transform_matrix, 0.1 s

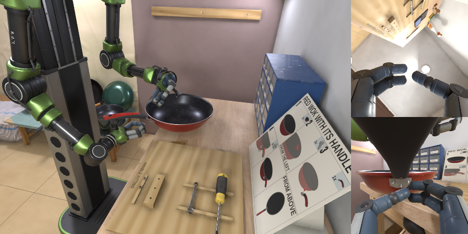R 302 -11 938, 70 67 24, 67 -74 9, 0, tips 0 -7 128, 12 9 131, -12 4 129. L 409 -73 1098, 20 -95 -24, 69 -4 73, 8, tips 0 13 128, 12 -12 130, -12 -12 130. Base. Camera 699 -742 1439, -29 82 -49, 94 34 2
right matrix: -0.239 0.670 0.702 0.302 -0.101 -0.737 0.669 -0.011 0.966 0.089 0.243 0.938; gripper: 0.000; thumb: 0.000 -0.007 0.128; index: 0.012 0.009 0.131; middle: -0.012 0.004 0.129
left matrix: 0.698 0.687 0.203 0.409 0.312 -0.037 -0.949 -0.073 -0.645 0.726 -0.240 1.098; gripper: 0.008; thumb: 0.000 0.013 0.128; index: 0.012 -0.012 0.130; middle: -0.012 -0.012 0.130
base: 0.000 0.000 0.000

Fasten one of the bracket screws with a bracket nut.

right matrix: -0.236 0.671 0.703 0.302 -0.099 -0.736 0.669 -0.011 0.967 0.089 0.241 0.938; thumb: 0.000 -0.004 0.126; index: 0.012 0.005 0.129
left matrix: 0.660 0.749 -0.059 0.401 0.202 -0.253 -0.946 -0.033 -0.723 0.613 -0.318 1.086; gripper: 0.011; thumb: 0.000 0.014 0.130; index: 0.012 -0.013 0.130; middle: -0.012 -0.013 0.130
